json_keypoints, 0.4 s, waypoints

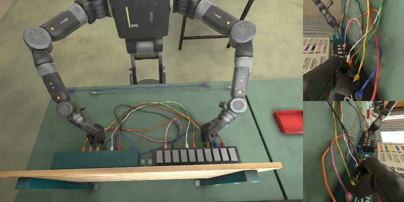R 629 -243 61, 72 2 -69, -1 100 1, 9, tips 15 30 124, 15 64 126, 7 43 74, -10 41 66, -22 39 59. L 651 288 61, 72 -4 -70, 4 100 -2, 1, tips 17 -35 124, 16 -58 126, 7 -45 62, -10 -43 55, -22 -42 51. Base. Camera 832 32 809, -50 0 -87, 4 100 -3
{"right": {"points": [542.1, -245.5, 144.2, 629.2, -257.7, 61.2, 628.8, -228.7, 61.6], "thumb": [14.8, 29.8, 124.1], "index": [15.0, 64.4, 125.6], "middle": [6.6, 43.3, 73.9], "ring": [-10.0, 40.6, 66.2], "little": [-21.7, 39.1, 59.4]}, "left": {"points": [565.5, 292.4, 144.9, 651.7, 298.5, 60.9, 650.9, 277.0, 61.3], "thumb": [16.6, -35.1, 123.9], "index": [16.0, -57.7, 125.6], "middle": [6.9, -45.4, 62.2], "ring": [-10.1, -43.3, 55.4], "little": [-21.9, -42.0, 50.8]}, "base": [0.0, 0.0, 0.000]}

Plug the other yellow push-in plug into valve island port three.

{"right": {"points": [542.9, -245.2, 143.7, 629.8, -257.4, 60.6, 629.5, -228.5, 61.0], "thumb": [14.7, 29.3, 124.2], "index": [14.6, 64.1, 125.6], "middle": [6.5, 43.3, 73.6], "ring": [-10.0, 40.6, 65.8], "little": [-21.5, 39.1, 59.5]}, "left": {"points": [569.9, 293.2, 144.9, 656.5, 299.1, 61.5, 655.8, 278.8, 61.8], "thumb": [16.9, -56.6, 115.4], "index": [20.3, -35.5, 115.9], "middle": [6.9, -44.6, 63.1], "ring": [-10.3, -43.6, 55.0], "little": [-21.5, -42.0, 50.9]}}
